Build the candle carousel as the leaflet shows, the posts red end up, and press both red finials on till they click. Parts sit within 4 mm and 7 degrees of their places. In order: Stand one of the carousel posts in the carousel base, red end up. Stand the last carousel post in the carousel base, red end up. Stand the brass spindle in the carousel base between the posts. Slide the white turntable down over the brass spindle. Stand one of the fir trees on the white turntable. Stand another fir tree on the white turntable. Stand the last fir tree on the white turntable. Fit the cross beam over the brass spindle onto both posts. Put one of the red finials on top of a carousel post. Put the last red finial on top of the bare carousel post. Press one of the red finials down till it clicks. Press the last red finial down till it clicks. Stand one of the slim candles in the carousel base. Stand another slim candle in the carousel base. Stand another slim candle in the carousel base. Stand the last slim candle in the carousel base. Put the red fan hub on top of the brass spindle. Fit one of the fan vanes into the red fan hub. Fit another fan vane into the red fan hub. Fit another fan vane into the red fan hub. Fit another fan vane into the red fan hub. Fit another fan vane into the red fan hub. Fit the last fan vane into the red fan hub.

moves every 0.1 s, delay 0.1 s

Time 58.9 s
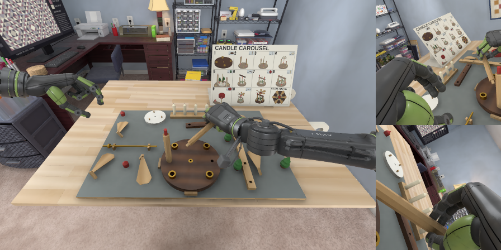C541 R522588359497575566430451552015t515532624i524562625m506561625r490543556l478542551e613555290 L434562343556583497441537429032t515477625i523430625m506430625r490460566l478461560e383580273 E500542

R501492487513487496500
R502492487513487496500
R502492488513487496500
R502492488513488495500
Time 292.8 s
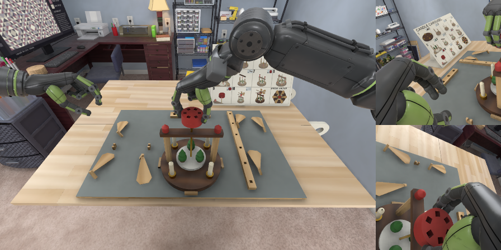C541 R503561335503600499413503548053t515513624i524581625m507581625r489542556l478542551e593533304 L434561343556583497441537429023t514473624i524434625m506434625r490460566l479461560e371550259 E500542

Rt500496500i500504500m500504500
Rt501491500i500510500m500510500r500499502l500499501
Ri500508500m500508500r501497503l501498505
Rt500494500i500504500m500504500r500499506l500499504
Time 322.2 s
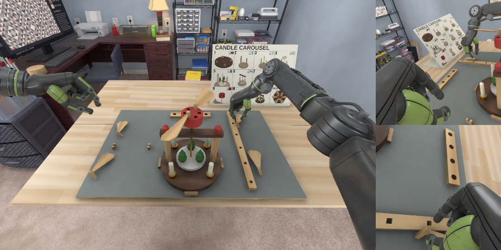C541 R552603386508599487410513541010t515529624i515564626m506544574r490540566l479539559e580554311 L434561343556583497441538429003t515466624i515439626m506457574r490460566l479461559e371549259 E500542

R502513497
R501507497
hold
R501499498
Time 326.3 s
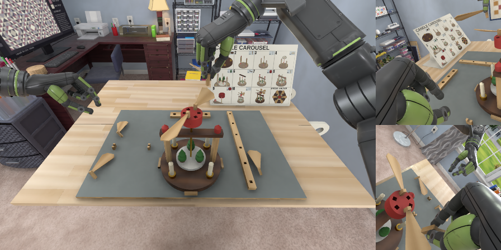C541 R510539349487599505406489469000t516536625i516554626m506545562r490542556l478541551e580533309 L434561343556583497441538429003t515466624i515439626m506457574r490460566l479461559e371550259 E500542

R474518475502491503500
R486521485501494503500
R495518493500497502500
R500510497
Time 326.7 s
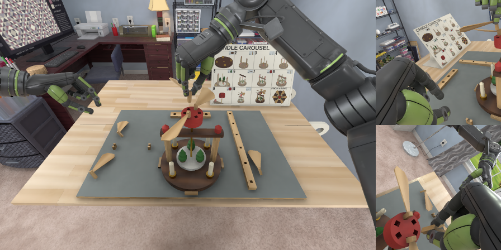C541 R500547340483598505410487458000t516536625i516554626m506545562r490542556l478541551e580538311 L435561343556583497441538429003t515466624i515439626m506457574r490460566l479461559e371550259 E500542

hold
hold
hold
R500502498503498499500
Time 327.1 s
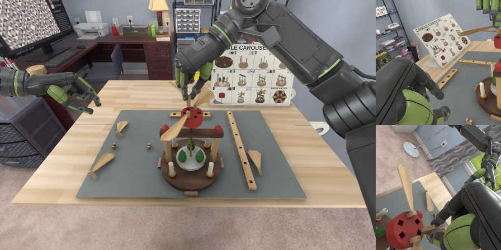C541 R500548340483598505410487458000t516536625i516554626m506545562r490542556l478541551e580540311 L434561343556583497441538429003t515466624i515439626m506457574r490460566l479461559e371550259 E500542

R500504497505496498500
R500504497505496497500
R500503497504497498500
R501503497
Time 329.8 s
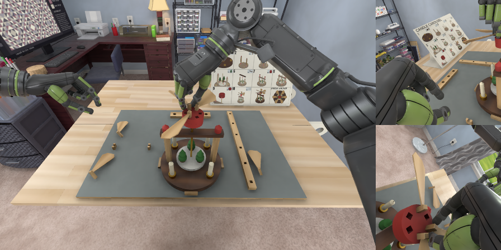C541 R500555340486598511413493452007t515531624i515561626m507545566r490541559l478541553e581543311 L435561343556583497441538429003t515466624i515439626m506457574r490460566l479461559e371550259 E500542

Ri500499500m500501504r500500505
R502494498m500500502r500500504l500500502e499494500 L501499499499499500500t500501500
R505484498500501500500m500500502e501488498 L501501500498495501500
R512478498499504501500t500502500r500500502l500500502 L500504502496491502500i500499500
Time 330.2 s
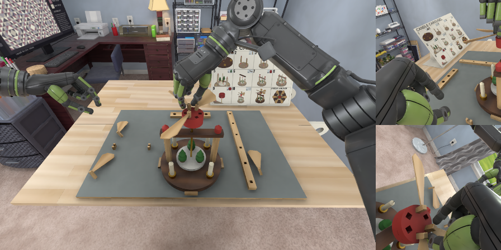C541 R500553340486598511413493452007t515531624i515561626m507545571r490540564l478540557e581542311 L434561344556583497442537427004t515467624i515439626m506457574r490460566l479461559e371550259 E500542

R522483498496509504500m500500502l501500501 L500506503493488502500t500501500e500496496
R530490500494514505500r500500501l501500501 L500508505492485502500t500501500e500494497
R534494502493515505500 L500509506492484503500
R534496501493515506500m500499501l500499501 L499509505491484503500t500501500i499499500
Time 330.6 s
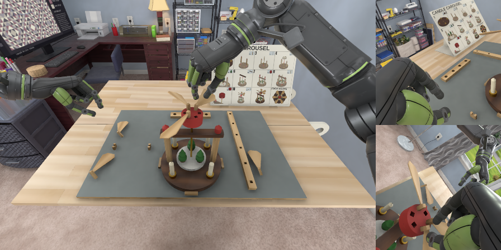C541 R510547340482598507407486467005t515533624i515561626m507544573r490540566l479540559e589540307 L434565346553585499457527414005t515468624i516439625m506457574r490460566l479461559e370548258 E500542

R533496501493515506500 L498509505491484503500
R533498501493515505500 L499509505492484503500
R533500501493515505500 L499508506492484502500t500501500i500499500
R534502500494515506500 L499509506491484502500i500498500
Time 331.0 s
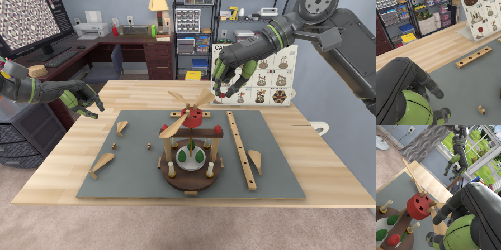C541 R524546341475597502404475491004t515533624i515561626m507543574r490540566l478539559e602544300 L433570349550587500478513403006t515469624i515438625m506457574r490460566l479461559e370547258 E500542

R534504500493515506500e528508475 L499509506491484503500
R534504501493515506500 L500509505491484503500
R534504501493515505500 L500509505491484502500
R533505501493515505500 L499509506491484502500
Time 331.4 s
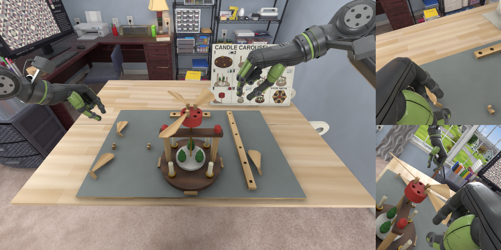C541 R538548342466594498407467517004t515533624i515561626m507543574r490540566l478539559e614548290 L431574352547588500502499400008t515469624i516437625m506457574r490460566l479461559e371546261 E500542

R532506500493515506500 L498509506491484502500
R532507500492515506500 L498509506491484502500
R532509500492514506500 L499509506491485502500e507494515
R531511500493514506500 L499509506491485502500e508493516
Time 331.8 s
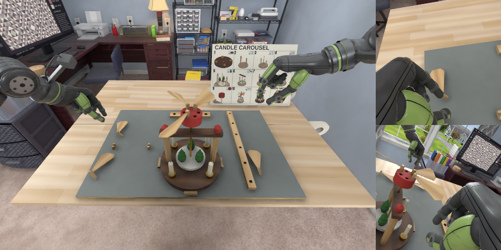C541 R552551342457590496417462541004t515533624i515561626m507543574r490540566l478539559e622552279 L430579355544590498527485405008t515469624i515437625m506457574r490460566l479461559e373545267 E500542

R531512500493515505500 L498509506491484502500e509495517
R530512500492514505500 L498510505491484501500e509496516
R527511500493513505500 L498510505491484501500
R522509499495511505500 L498509506490485502500
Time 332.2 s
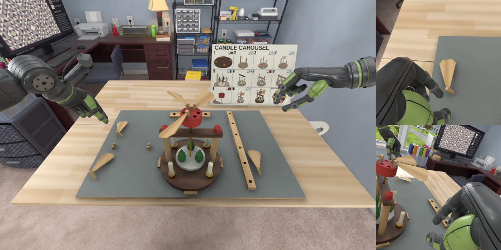C541 R565557343449586496432462562004t515533624i515561626m507543574r490540566l478539559e628553267 L429584358543590496549473417008t515469624i515437625m506457574r490460566l479461559e377543274 E500542

R516506499496508503500 L498509506490485502500
R510504499497505502500 L498510506491484501500
R504501499 L497510506491484501500
R500499499 L497510506491485501500
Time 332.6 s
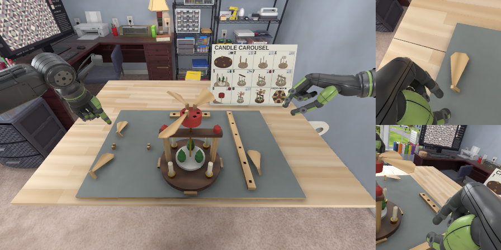C541 R571560343444583497441463571004t515533624i515561626m507543574r490540566l478539559e631554260 L428588361543590493567463436008t515469624i515437625m506457574r490460566l479461559e382542282 E500542

L497510506491485500500
L497510505490484500500
L497510505490484501500
L498509506491485501500
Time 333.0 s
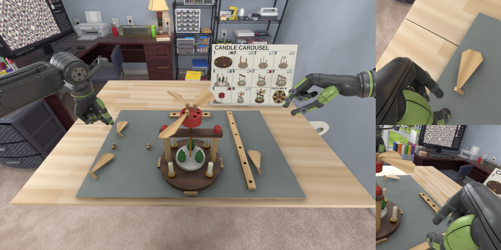C541 R571559343444583497441463571004t515533624i515561626m507543574r490540566l478539559e631554260 L427593364544589490580456460008t515469624i515437625m506457574r490460566l479461559e388542289 E500542

L498509506491485500500
L497510505491484500500e519500517
L497510505491484500500
L497509506491484500500
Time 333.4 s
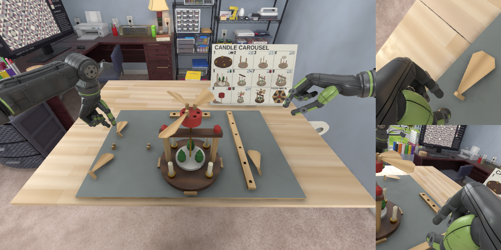C541 R571559343444583497441463571004t515533624i515561626m507543574r490540566l478539559e631554260 L426598366546588489587453487008t515469624i515437625m506457574r490460566l479461559e395542296 E500542

L497510505491485501500
L497509505491486501500
L498508504492488500500
L498506502495490500500
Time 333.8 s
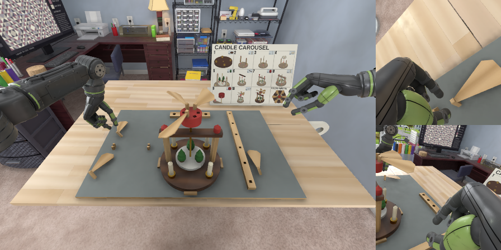C541 R571559343444583497441463571004t515533624i515561626m507543574r490540566l478539559e631554260 L425602369548587487587453513008t515469624i515437625m506457574r490460566l479461559e404544303 E500542

L498504501497493500500
L498502500498496500500
hold
hold
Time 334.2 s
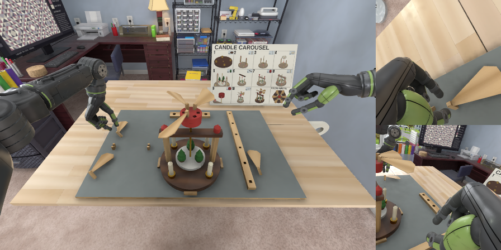C541 R571559343444583497441462571004t515533624i515561626m507543574r490540566l478539559e631554260 L425604370550586487586454523008t515469624i515437625m506457574r490460566l479461559e410546306 E500542

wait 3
R498499499 L498499499
R497498499 L497500499
hold
hold
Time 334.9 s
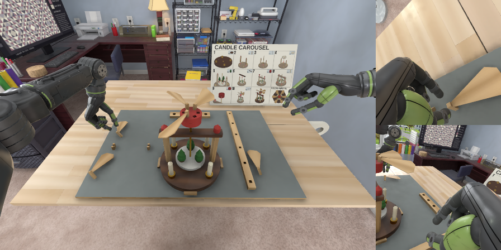C541 R570559343444583497441463571004t515533624i515561626m507543574r490540566l478539559e631554260 L425604370549586487586454523008t515470624i515437625m506457574r490460566l479461559e410546306 E500542

R499499499
hold
L501503498
L505510497500500499500
L507514496
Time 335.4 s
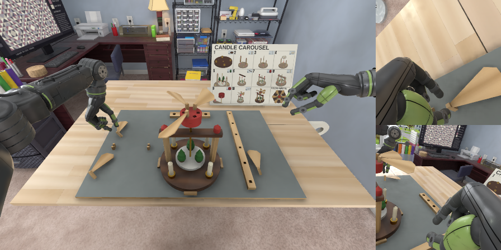C541 R570559343444583497441462571004t515533624i515561626m507543574r490540566l478539559e631554260 L425605370550586487586454523008t515469624i515437625m506457574r490460566l479461559e410547306 E500542

L507514496
L505509497
hold
hold
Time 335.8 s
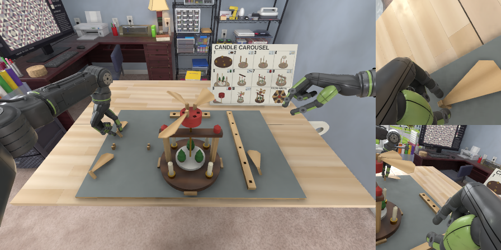C541 R570559343444583497441462571004t515533624i515561626m507543574r490540566l478539559e631554260 L428610369550586487585454523008t515469624i515437625m506457574r490460566l479461559e409550306 E500542

Lt500495500i500505500
hold
Lt500495500i500505500
Lt501495500i501506500
Li501505500
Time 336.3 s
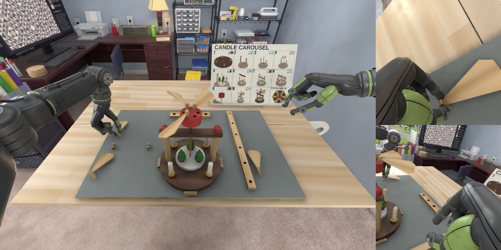C541 R570559343444583497441462571004t515533624i515561626m507543574r490540566l478539559e631554260 L428610369550586487585453523001t515465624i516441626m506457574r490460566l479461559e409550306 E500542

hold
Lt501495498i501506498
Lt501489496i502510496m501500497r500500497l500499498
Lt501485494i502514494l501500497
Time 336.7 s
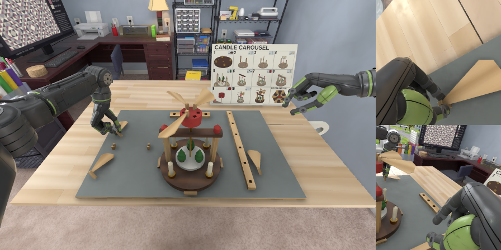C541 R570559343444583497441462571004t515533624i515561626m507543574r490540566l478539559e631554260 L428610369550586487585453523000t515464625i516444626m506457574r490460566l479461559e409550306 E500542

Lt501486495m500500497l501500497
Lt501486495i502514494m500500497r500500497l501500498
Lm500500497l500500498
Lm500500497r499500497l500500498
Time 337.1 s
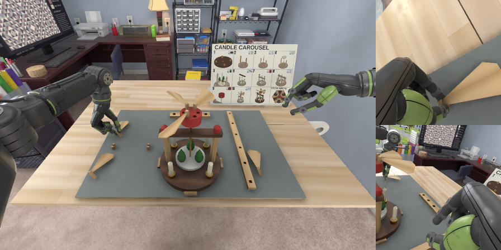C541 R570559343444583497441462571004t515533624i515561626m507543574r490540566l478539559e631554260 L428610369550586487585453523000t515462624i516445625m506457570r491460562l479461556e409550306 E500542

L499497499
L499487498501500500500t502486495i502514495m500500497r500500497l500499498
L501477498501502500500
L503473497503507500500e496485498
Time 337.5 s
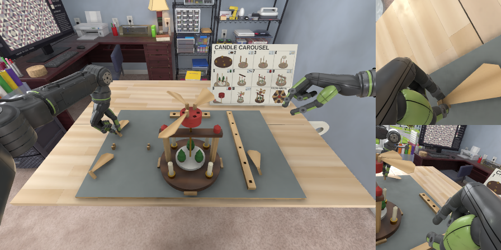C541 R570559343444583497441463571004t515533624i515561626m507543574r490540566l478539559e631554260 L428608369550586488585453523000t515462624i516445625m506456567r490460559l479461554e409549305 E500542

L507473495504512500500m500500497r500499498l500499498e493484495
L508472494505515500500e492483494
L509471495506517499500e492486494
L509471495506517499500m500499499r499499499l500499499e493487494
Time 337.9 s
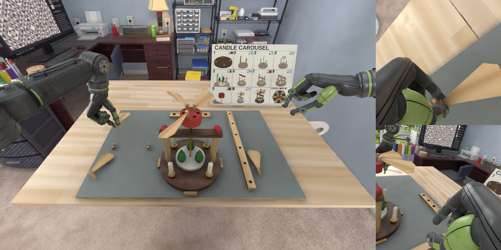C541 R570559343444583497441462571004t515533624i515561626m507543574r490540566l478539559e631554260 L431597368548587484588453506000t515462624i516445626m507456564r490459557l478459551e405542303 E500542

L510471494505517500500
L510471494505517500500
L510471494506517500500r500498499
L509472494506517500500
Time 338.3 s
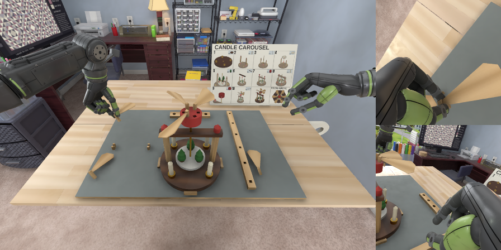C541 R570559343444583497441462571004t515533624i515561626m507543574r490540566l478539559e631554260 L435584366543588480586453479000t515462624i516445626m507455563r490458556l478458551e402536300 E500542

L509472494506517499500
L510471494506517499500
L510471494506517500500
L510471494506517500500
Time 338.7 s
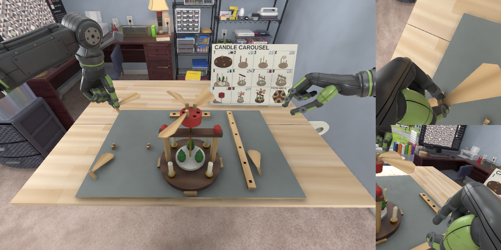C541 R570559343444583497441462571004t515533624i515561626m507543574r490540566l478539559e631554260 L440572364538590477577456453000t515462624i516445626m507455563r490457555l478458550e400531298 E500542

L510471494506517500500e499487495
L509472494506517500500
L509472494506517500500
L510472493506517500500
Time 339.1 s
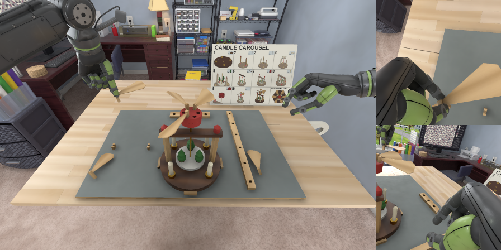C541 R570559343444583497441462571004t515533624i515561626m507543574r490540566l478539559e631554260 L444560361531592476561461431000t515462624i516445626m507455563r490457555l478458550e399526295 E500542

L510472493506517499500
L511474492506517499500
L513478491505517500500
L516482491505517500500
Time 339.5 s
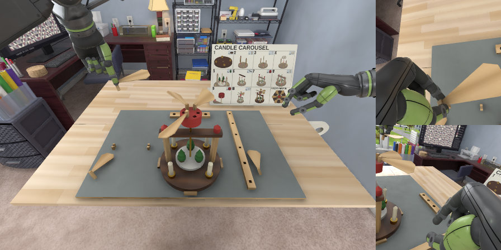C541 R570559343444583497441462571004t515533624i515561626m507543574r490540566l478539559e631554260 L449548359526594477541468414000t515462624i516445626m507455563r490457555l478458550e399523294 E500542

L518484490505517499500
L520488489505517499500e501496499
L522492488505518500500e501497499
L524495486505518500500t503486495
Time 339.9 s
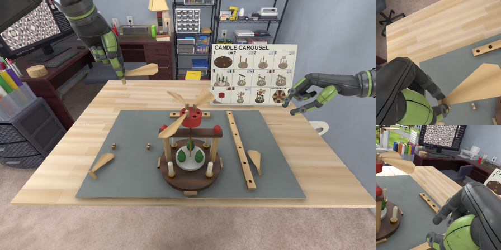C541 R570559343444583497441462571004t515533624i515561626m507543574r490540566l478539559e631554260 L457542355520596479516475405000t515462624i516445626m507455563r490457555l478458550e399521293 E500542

L525497485505517499500
L526499486504517499500
L526499486504518500500
L526499486504518500500
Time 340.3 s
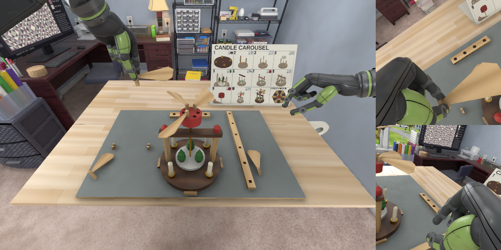C541 R570559343444583497441462571004t515533624i515561626m507543574r490540566l478539559e631554260 L468541350515597481490482402000t515462624i516445626m507455563r490457555l478458550e401521294 E500542

L525499485504517499500
L525499485504517499500
L526499485504518499500e508499505
L526499485504518500500
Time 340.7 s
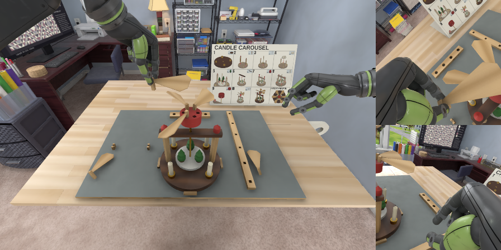C541 R570559343444583497441462571004t515533624i515561626m507543574r490540566l478539559e630554260 L480541344510598484464488408000t515462624i516445625m507455563r490457555l478458550e403523297 E500542

L526499485504517500500
L526499486504517499500
L525500486503518499500
L523503486503518500500
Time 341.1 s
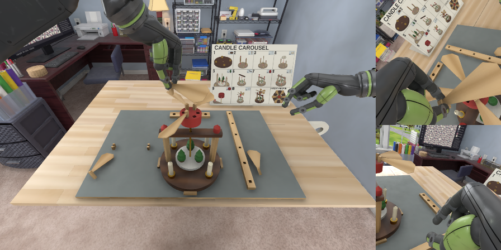C541 R570559344444583497441462571004t515533624i515561626m507543574r490540566l478539559e630554260 L492541338506599487440494420000t515462624i516445626m507455563r490457555l478458550e408522300 E500542

L521507486504517500500
L519511488503516500500
L515514491502514500500
L509515494502509499500
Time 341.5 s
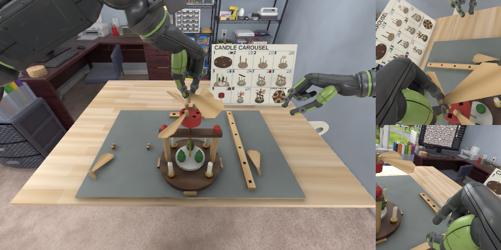C541 R570559343444583497441462571004t515533624i515561626m507543574r490540566l478539559e630554260 L502544333503600491421496439000t515462624i516445626m507455563r490457555l478458550e413525304 E500542

L503514496501504499500
L500508498500502500500
hold
L499499498
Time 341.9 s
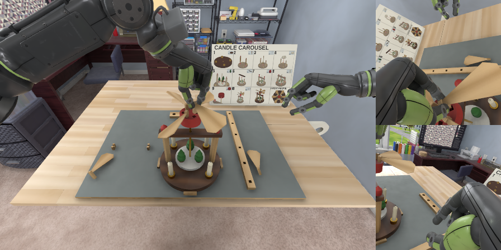C541 R570559343444583497441462571004t515533624i515561626m507543574r490540566l478539559e630554260 L505550331502600492416498446000t515462624i516445626m507455563r490457555l478458550e414529305 E500542

hold
L498500499
L498504501499500500500
L498507502498500501500
L499506501
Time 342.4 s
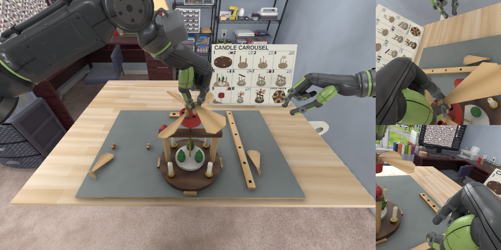C541 R570559343444583497441462571004t515533624i515561626m507543574r490540566l478539559e630554260 L504551332502600492416497446000t515462624i516445626m507455563r490457555l478458550e414530305 E500542

L499503499
L499502498
L499502498
L499504499
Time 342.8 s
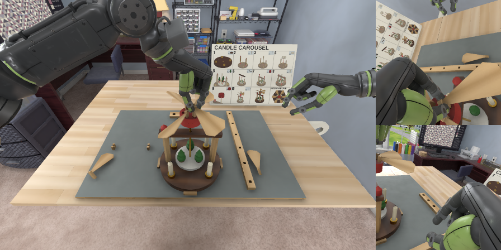C541 R570559343444583497441462571004t515533624i515561626m507543574r490540566l478539559e630554260 L505553332501600490416496446000t515462624i516445626m507455563r490457555l478458550e414531306 E500542

L498505499
L498506498e498500499
L499505498
L499502499
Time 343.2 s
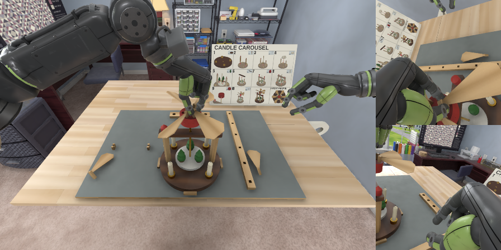C541 R570559343444583497441462571004t515533624i515561626m507543574r490540566l478539559e630554260 L504556332501600490416495446000t515462624i516445626m507455563r490457555l478458550e413531305 E500542

L499500499
hold
hold
hold
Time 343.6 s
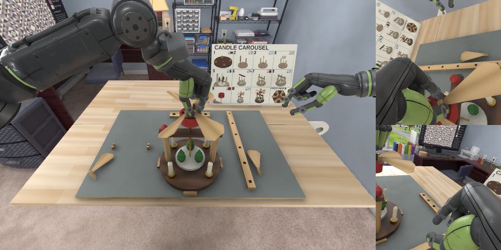C541 R570559343444583497441462571004t515533624i515561626m507543574r490540566l478539559e630554260 L504556332501600490416496446000t515462624i516445626m507455563r490457555l478458550e413532305 E500542

Lt502490497i502510496
Lt500497499i500503499
Lt500501500i500499500
Lt500503500i499497500
Lt500503500i499497500
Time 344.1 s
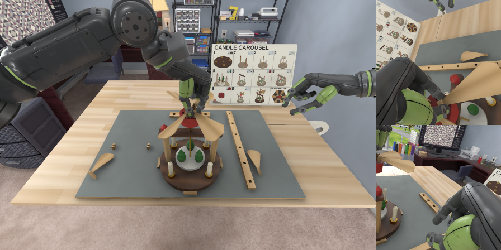C541 R570559343444583497441462571004t515533624i515561626m507543574r490540566l478539559e630554260 L504556332501600490416496446000t515463624i516444626m507455563r490457555l478458550e413532305 E500542

hold
Li500498500
hold
hold
hold
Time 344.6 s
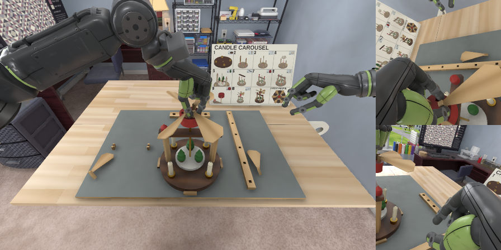C541 R570559343444583497441462571004t515533624i515561626m507543574r490540566l478539559e630554260 L505556332501600490416496446003t515466624i516440626m507455563r490457555l478458550e413532305 E500542

R495508498498496497500t500499500i500502500 L495488499500499499500
R490518496496492494500t500497500i499503500 L489477501500499498500
R487525496495489491500e493502519 L472479504500498494500m500501504r500502504l500501503
R485529495494487490500i499503500e491503522 L455488506500496491500m500500504r500501503
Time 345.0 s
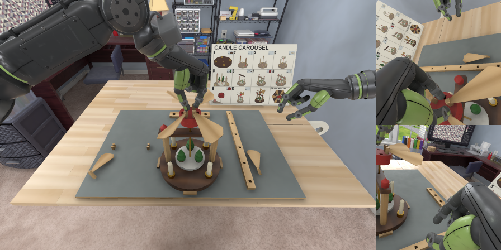C541 R568565342450586490433469567007t515531624i515562626m507543574r490540566l478539559e629555263 L501550332504599490416498446003t515466624i516440626m507455563r490457555l478458550e412530305 E500542

R484529494494486490500i500502500e490505522 L446494507500495489500m500503505r500502507l501502506
R485528493494486490500i500501500e489505522 L445496507500495488500t500501500m500500506r500501504l501501503
R487524493494485490500 L446501507500495489500
R488520492494485490500 L447505507500496489500m500499504r500500502l500500502
